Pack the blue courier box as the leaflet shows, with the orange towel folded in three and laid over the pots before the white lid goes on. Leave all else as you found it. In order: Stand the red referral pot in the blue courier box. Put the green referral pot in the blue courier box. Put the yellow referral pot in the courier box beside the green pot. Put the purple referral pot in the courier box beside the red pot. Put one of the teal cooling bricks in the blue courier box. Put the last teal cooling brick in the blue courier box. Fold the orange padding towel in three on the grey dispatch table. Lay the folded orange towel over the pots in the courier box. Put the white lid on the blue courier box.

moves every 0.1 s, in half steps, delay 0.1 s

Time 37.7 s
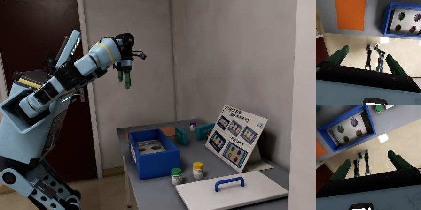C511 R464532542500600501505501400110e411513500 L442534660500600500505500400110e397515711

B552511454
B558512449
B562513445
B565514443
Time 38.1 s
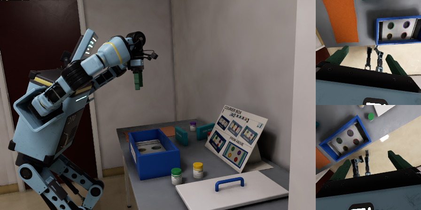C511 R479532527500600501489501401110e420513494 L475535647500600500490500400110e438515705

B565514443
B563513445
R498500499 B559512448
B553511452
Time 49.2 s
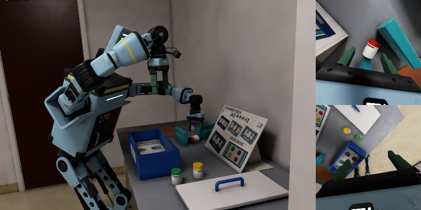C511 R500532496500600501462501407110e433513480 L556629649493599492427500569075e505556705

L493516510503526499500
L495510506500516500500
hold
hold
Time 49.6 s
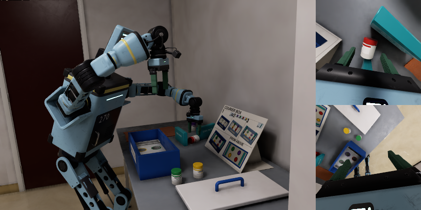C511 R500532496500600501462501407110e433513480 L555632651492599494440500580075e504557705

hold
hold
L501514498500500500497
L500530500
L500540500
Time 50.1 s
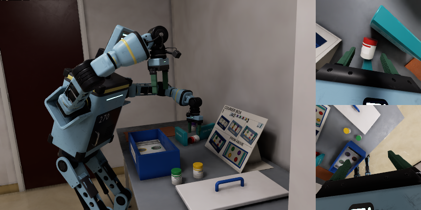C511 R500532496500600501462501407110e433513480 L555634651492599494440500580072e504558705

L500540500
L500538500e504508491
L497532501
L500518500
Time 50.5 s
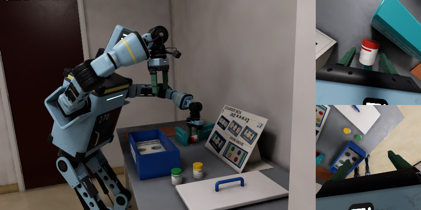C511 R500532496500600501462501407110e433513480 L555643651492599494440500580072e505561703

hold
hold
hold
hold
L500500500500500500467
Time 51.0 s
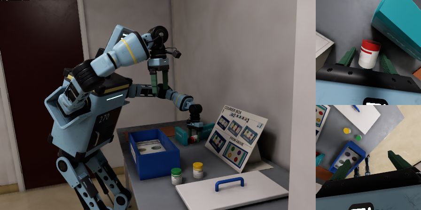C511 R500532496500600501462501407110e433513480 L555644651492599494440500580072e505561703

hold
hold
hold
hold
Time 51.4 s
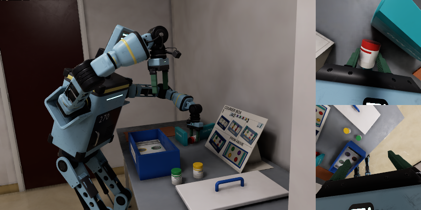C511 R500532496500600501462501407110e433513480 L555644651492599494440500580047e505561703

hold
L499488497
L499468488502498501500
L503456477501490498500
L504458464500482500500
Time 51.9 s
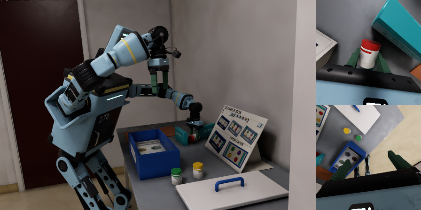C511 R500532496500600501462501407110e433513480 L555638648493600494437500578047e506559703

L506470456500476500500
L509482451502470501500
L509492444500466500500
L506498443500466500500
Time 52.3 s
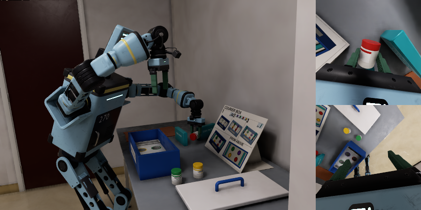C511 R500532496500600501462501407110e433513480 L557634638494600493422500562047e509559697

L500506442500466500500e518500464
L495512442500464500500e518502464
L492518443498466499500e514508467
L491524446498468499500
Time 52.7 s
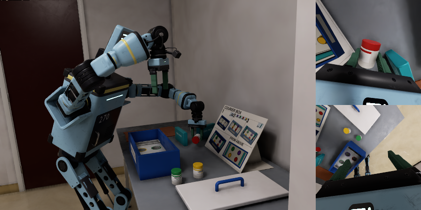C511 R500533496500600501462501407110e433513480 L556636625496600491408500540047e513560689

L494522457500472500500
L494524475500482500500
L497524487500490500500
L498524495
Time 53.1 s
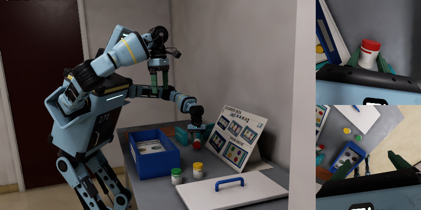C511 R500532496500600501462501407110e433513480 L555641619498600491403500526047e514563684

L499518497500498500500
hold
hold
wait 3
L499502502500500500517
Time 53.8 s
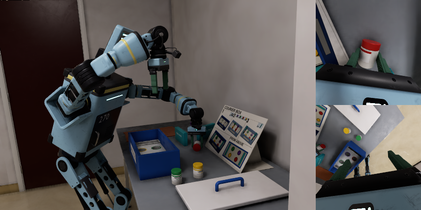C511 R500532496500600501462501407110e433513480 L554644618498600491403500525047e514564684

hold
L500500500
hold
L501500498507500499500
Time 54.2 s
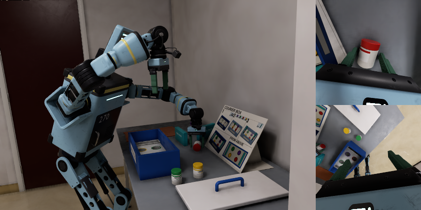C511 R500532496500600501462501407110e433513480 L554644619498600491403500525064e514564684

L501502498518500495500
L501500498529500492500
L500500500533500492500
L501500498536500491500e517486439
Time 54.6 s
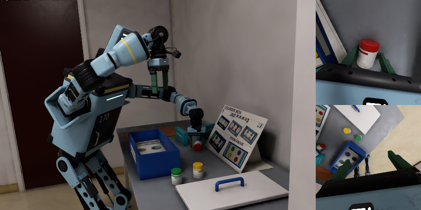C511 R500532496500600501462501407110e433513480 L555644618502600509403500525064e516563676

L499500497538500492500
L499500497538500492500
L499500497536500491500
L501500498536500491500
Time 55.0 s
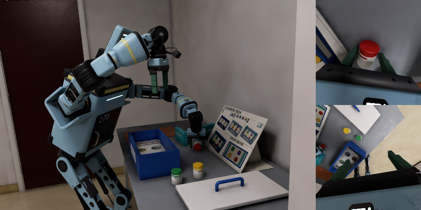C511 R500532496500600501462501407110e433513480 L554644618508594532403500525064e518562662

L501498498536500491500
L499498497536500491500
L499500497538500492500
L500500496538500492500
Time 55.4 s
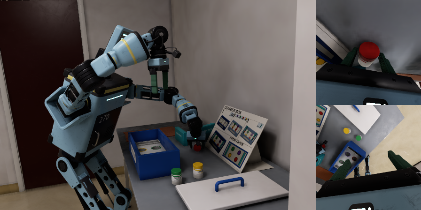C511 R500532496500600501462501407110e433513480 L554644617515579559403500524064e517564647

L500498496537502489500
L500496496537502489500
L499498497536500491500
L499498497533500492500
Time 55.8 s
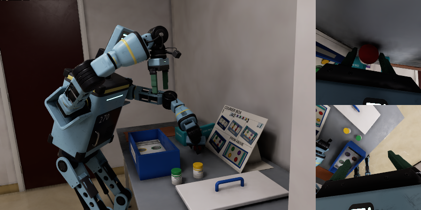C511 R500532496500600501462501407110e433513480 L554643616520562576403500525064e513570632

L501498498530502493500
L500498496521500494500
hold
L500500500503500499500
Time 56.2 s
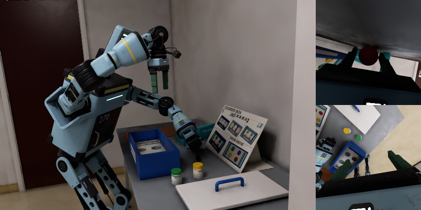C511 R500532496500600501462501407110e433513480 L554643615522546586403500524064e507576624

hold
hold
hold
L500500500500500500476
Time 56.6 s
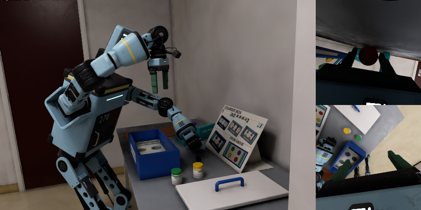C511 R500532496500600501462501407110e433513480 L554643616522545586403500524064e507576624

hold
hold
hold
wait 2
L498486499497500501490e509480504
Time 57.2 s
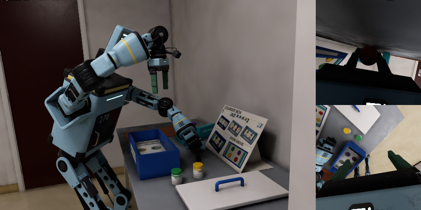C511 R500532496500600501462501407110e433513480 L554643616522545587403500524047e507576624

L493462496
L481440489492502503500
L459430475481504506500
L447420467477504506500e531410542
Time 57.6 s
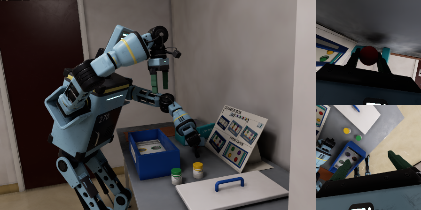C511 R500533496500600501462501407110e433513480 L551634614523550584404500526047e513564630

L444418464476504508500e518398522
L443420466476502508500e508398515
L442420463475502510500e500400518
L439424461475504510500e497416521
